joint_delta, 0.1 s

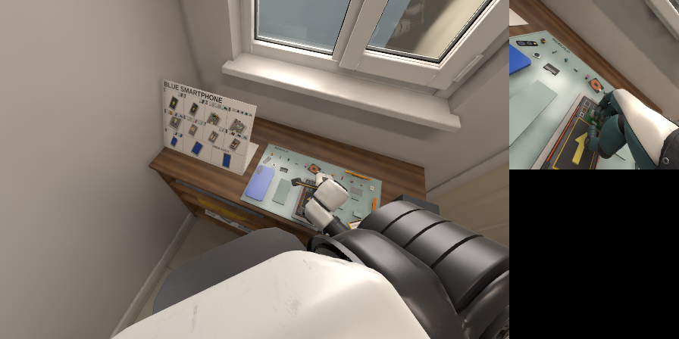R joints -34 26 124 -12 -68 67, 260 -378 39, 0 0 -100, 71 -70 0, 10, tips 18 29 107, 18 65 108, 7 44 74, -10 40 66, -21 39 59. Torso joints 380. Base. Camera 62 -32 708, 49 -21 -85, -39 -92 0

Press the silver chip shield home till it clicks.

R500497493497508500499t500500500i500499500m500500499r500501500l500500500 B500500500
